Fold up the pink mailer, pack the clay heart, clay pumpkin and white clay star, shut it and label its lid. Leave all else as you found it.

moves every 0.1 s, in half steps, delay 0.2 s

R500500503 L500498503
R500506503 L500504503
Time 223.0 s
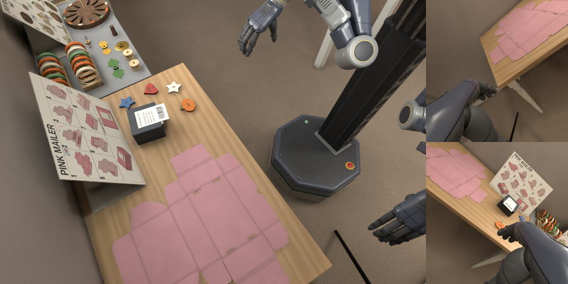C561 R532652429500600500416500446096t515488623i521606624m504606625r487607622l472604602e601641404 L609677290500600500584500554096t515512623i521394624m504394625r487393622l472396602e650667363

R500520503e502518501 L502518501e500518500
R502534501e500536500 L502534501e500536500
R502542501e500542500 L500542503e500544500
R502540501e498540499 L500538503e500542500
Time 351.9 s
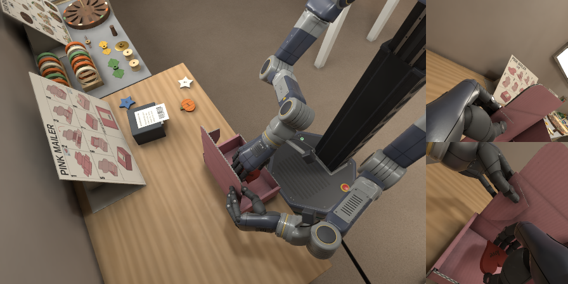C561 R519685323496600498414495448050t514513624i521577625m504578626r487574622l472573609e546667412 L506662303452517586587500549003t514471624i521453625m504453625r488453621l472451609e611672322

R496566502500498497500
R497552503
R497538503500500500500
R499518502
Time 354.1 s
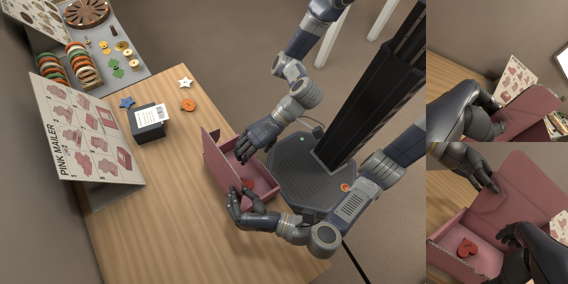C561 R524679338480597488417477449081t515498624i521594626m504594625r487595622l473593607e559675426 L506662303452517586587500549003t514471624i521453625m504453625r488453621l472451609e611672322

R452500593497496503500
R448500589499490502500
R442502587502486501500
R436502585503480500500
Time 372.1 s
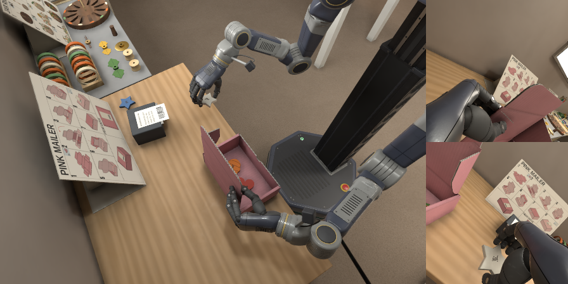C561 R487680392486599490422483439055t516511624i521580626m504581625r488574622l473583609e570677439 L506662303452517586587500549003t514471624i521453625m504453625r488453621l472451609e611672322

R572496419494510508500
R573498420495508506500
R572498419495506506500
R566498417496504505500
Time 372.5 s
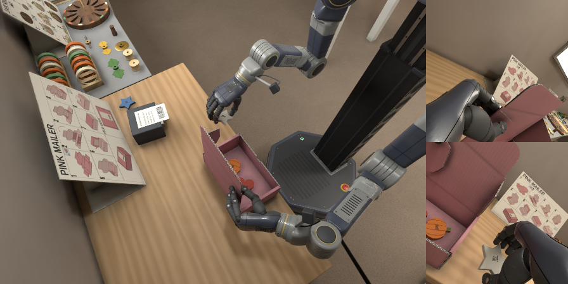C561 R502679373479597487419476447055t516511624i521580626m504581625r488574622l473583609e583678435 L506662303452517586587500549003t514471624i521453625m504453625r488453621l472451609e611672322

R559500412500502500500
R549500408502500494500e380492489
R544500409504500493500
R518506414507500488500
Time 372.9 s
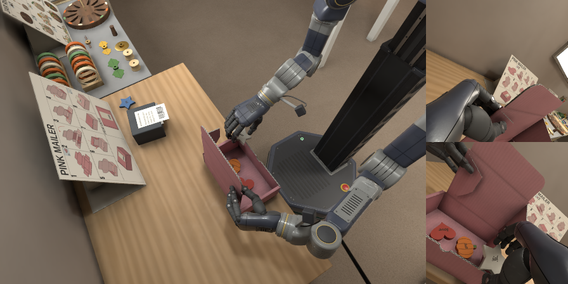C561 R516679353478597487418474449055t516511624i521580626m504581625r488574622l473583609e579678435 L506662303452517586587500549003t514471624i521453625m504453625r488453621l472451609e611672322

R485514418512500479500
R464528434514500473500
R465548458512500476500
R474562478507500485500
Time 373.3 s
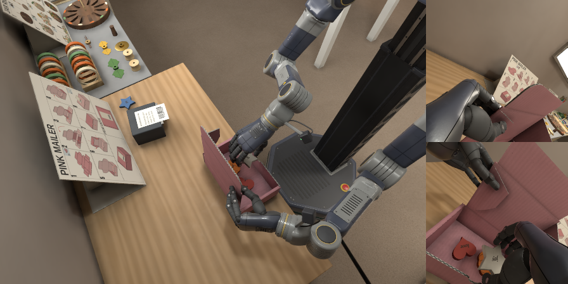C561 R518681337486599493416485448055t516511624i521580626m504581625r488574622l473583609e551672424 L506662303451517586587500549003t514471624i521453625m504453625r488453621l472451609e611672322

R487566494502500491500t500520497i499487498l500499500
R494560501501500496500
R499548502
R499530502
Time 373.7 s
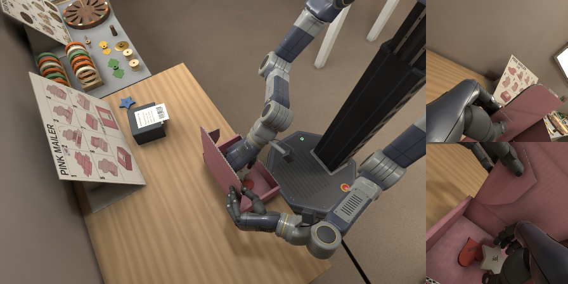C561 R513694330499600500415499447055t516511624i521580626m504581625r488574622l473583609e546668418 L506662303452517586587500549003t514471624i521453625m504453625r488453621l472451609e611672322

hold
R500502503
hold
hold
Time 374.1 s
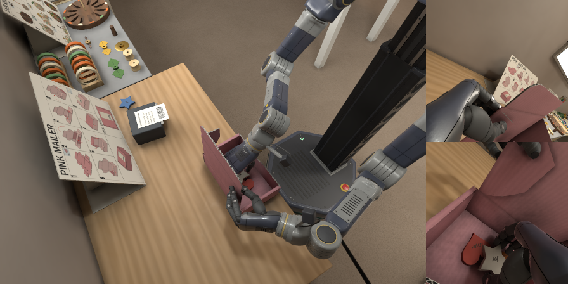C561 R512701330500600500415500447055t515511624i521580625m504581625r488574622l473582609e548669419 L506662303452517586587500549003t514471624i521453625m504453625r488453621l472451609e611672322

R502500501t500511499i500494499m500496499 L502502501t498477492i499508497m501511493r500503499
R502498501t499500500i500499500m500499500 L502504501t499471489i499511495m502513492r501504498
R502496501t500498500i500501500m500502500r500502500l500502500 L502506501t499471488i499512495
R502488501t500498500i500503500m500503500r500503500l500503500 L502508501t499469488i497513494
R503460503t500497500i500504500m500504500r500505500l501502500 Li495511495m502513492
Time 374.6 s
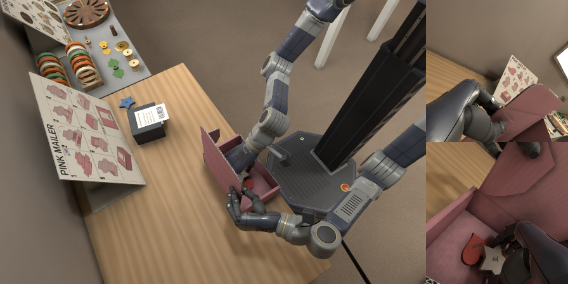C561 R512701330500600500415500447057t515509624i522580625m504581625r488574622l473583609e548670419 L506662303451517586587501549002t514470624i524454624m504454625r488453621l472451609e611672322

R509430505497500503500t500495500i500507500m500506500r500510500l500506500e479488491 Lt499468487
R525412505493500512500t500497500m500504500r500511500e485492496 Li498513494m502513491
R537406505488500521500t500499500i499503500
R538402500485500524500t500501500r500504500
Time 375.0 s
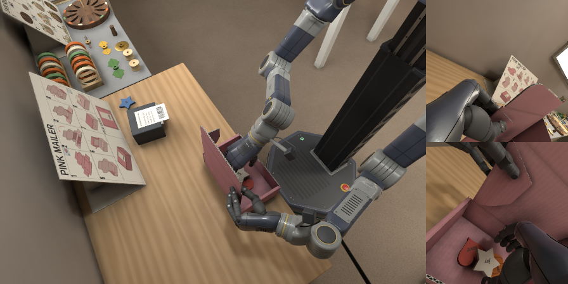C561 R514690331497600498415497448067t515505624i522586626m504587625r488583622l473589609e546668419 L506662303451516586587501549001t514470624i518453624m504454625r488453621l472451609e611672322

R533400498485500524500 L502508501
R524398496485500524500
R517396496487500523500e471474469
R517396496487500523500e468468466 L503508503497500500500
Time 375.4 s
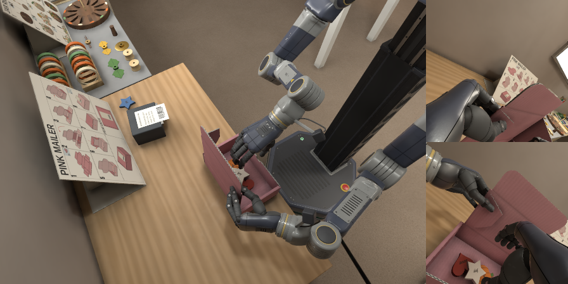C561 R520670330481598488417478449068t515505624i521588625m504588625r488588622l473589609e546668417 L506662303451516586587501549001t514470624i520453624m504454625r488453621l472451609e611672322

R513398497487500523500e471466463 L506508502496500502500
R498402493491500514500e467458455 L507508504496500505500
R480408486e461446447 L507508504496500505500t498469487i499512494m502514490r500503498
R458420473503500497500e461436447 L507508504496498505500
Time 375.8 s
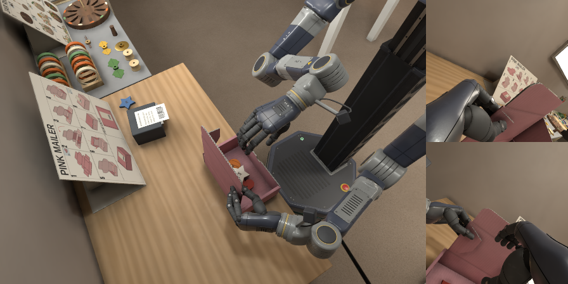C561 R523647329464591478423458452068t515505624i521588625m504588625r488588622l473589609e540661409 L506662303451517586587502549001t514470624i520453624m504454625r488453621l472451609e611672322

R438434462506500492500 L507508504496498505500
R424456454509500486500 L507508504496500505500i497510496
R415480449510500482500 L506506502495500503500
R409500446512500479500 L507508501495500503500
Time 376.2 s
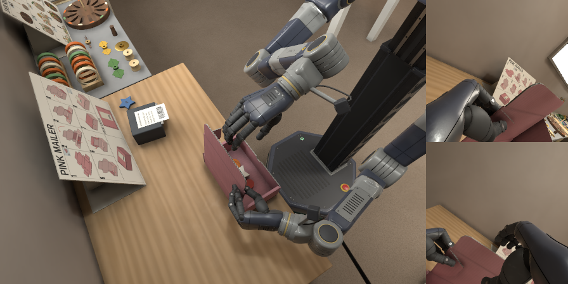C561 R514629323465592479422460452068t515505624i521588625m504588625r488588622l473589609e531648398 L507662304450517585586507550001t515471624i523454624m504454624r487454620l472451609e613673324

R414512447512500479500 L509508502496500505500i499512494m502515490
R443524466507500485500
R476532485502500494500
R494532498501500498500
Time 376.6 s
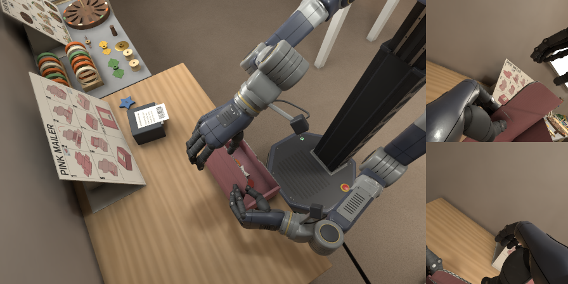C561 R494629311482598489417479449068t515505624i521588625m504588625r488588622l473589609e528636390 L508662305449517585586513549001t515469624i520453625m504453624r487453621l472451609e614673324

R500528503e498512512
R503526503501500498500 Lt497470488i499512495
R505524504
R503514503
